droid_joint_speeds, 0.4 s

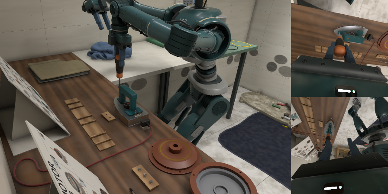R joints 101 13 -72 61 -57 102 95, 475 9 316, -33 44 -83, -60 -78 -17, 50. L joints 107 50 -89 108 -76 99 -98, 424 206 217, 1 -1 -100, -38 92 -1, 28. Torso joints 353. Base. Camera 494 1134 558, -17 -86 -48, -98 17 4

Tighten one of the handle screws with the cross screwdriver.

[0.00, 0.01, 0.00, 0.01, 0.00, 0.00, 0.00, 0.55, 0.00, 0.00, 0.03, 0.00, 0.00, 0.01, -0.05, 0.93, 0.000, 0.000, 0.000, 0.000]
